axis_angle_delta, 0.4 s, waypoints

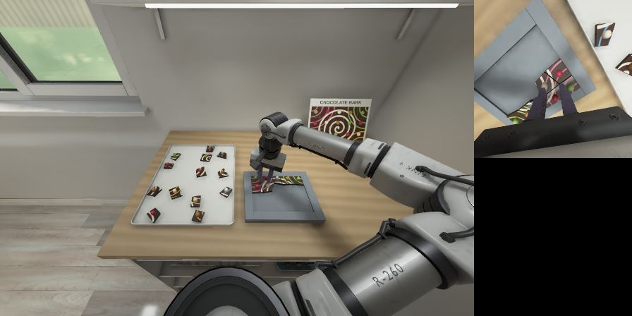R 630 -171 77, 0 0 -100, 53 85 0, 25. Base. Head -8 42. Camera 252 -12 534, 74 -10 -67, -14 -99 0

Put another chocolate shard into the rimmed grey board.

position: 6.6 9.8 0.2; rotation: 0.00 0.01 1.00 25.8
base: 0.0 0.0 0.0
